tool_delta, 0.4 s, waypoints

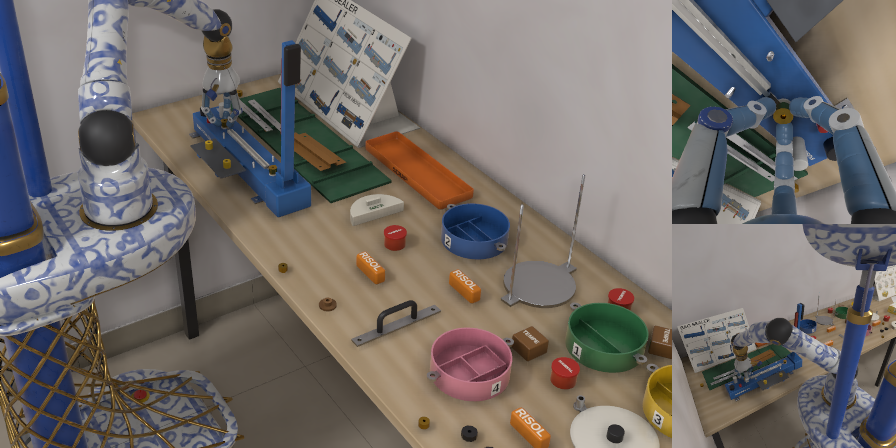R -282 1173 2109, 0 100 0, -78 0 62, 17, tips 0 -18 147, 14 7 147, -14 9 147. Base. Camera 1245, 0 58 82, 100 0 0

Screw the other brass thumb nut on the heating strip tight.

R500501500500500605483t500511496i487493493m511493494 B500500500
